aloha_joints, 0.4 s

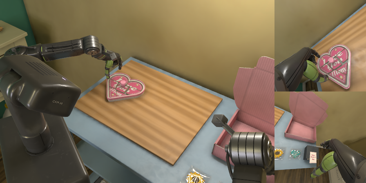R joints 106 63 -73 108 -100 91 -136, 479 -287 289, 1 1 -100, 100 0 1, 96, tips 15 -12 123, 21 106 124, 4 106 125, -13 107 122, -28 104 102. L joints 110 94 -104 115 63 -71 50, 421 484 126, 1 1 -100, -90 -43 -1, 47, tips 15 -4 125, 15 -89 125, 7 -43 74, -10 -40 66, -21 -38 59. Torso joints 388. Base. Camera 46 -480 903, 34 67 -66, 88 -47 -1
[1.922, 1.642, -1.818, 2.009, 1.096, -1.232, 0.871, 0.49, 0.015, -0.004, 0.125, 0.015, -0.089, 0.125, 0.007, -0.043, 0.074, -0.010, -0.040, 0.066, -0.021, -0.038, 0.059, 1.846, 1.095, -1.268, 1.887, -1.740, 1.585, -2.375, 1.00, 0.015, -0.012, 0.123, 0.021, 0.106, 0.124, 0.004, 0.106, 0.125, -0.013, 0.107, 0.122, -0.028, 0.104, 0.102, 0.388, 0.000, 0.000, 0.000]

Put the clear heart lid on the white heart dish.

[2.043, 1.806, -1.735, 2.092, 1.197, -1.397, 0.713, 0.49, 0.015, -0.004, 0.125, 0.015, -0.090, 0.125, 0.007, -0.043, 0.074, -0.010, -0.041, 0.066, -0.021, -0.039, 0.059, 1.844, 1.095, -1.269, 1.887, -1.742, 1.583, -2.375, 1.00, 0.015, -0.012, 0.123, 0.021, 0.106, 0.124, 0.004, 0.106, 0.125, -0.013, 0.107, 0.122, -0.028, 0.104, 0.102, 0.388, 0.000, 0.000, 0.000]
